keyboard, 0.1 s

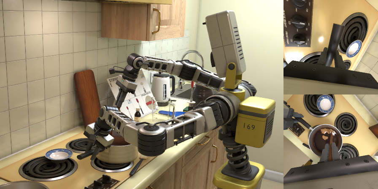R -89 421 1455, -34 94 -5, -45 -12 88, 9. L -186 580 1247, -37 91 19, -78 -42 46, 23. Base. Camera 673, 1 25 97, 100 -4 0

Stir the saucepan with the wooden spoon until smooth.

R> a2 r11 w3 x9 L> x6
